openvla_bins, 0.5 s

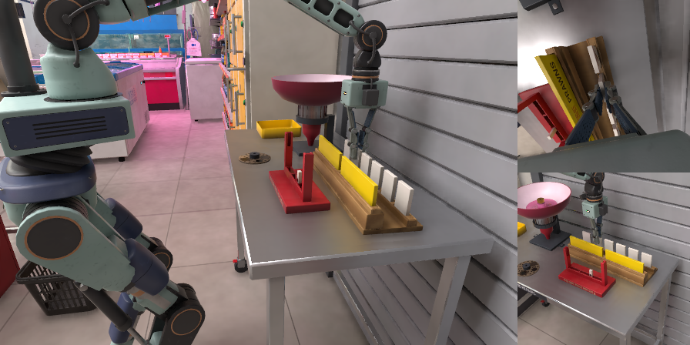R 262 -56 836, 1 93 37, 99 -5 9, 7. Base. Camera 1076, -1 -93 -37

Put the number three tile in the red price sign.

127 101 117 128 113 122 0 128 128 128
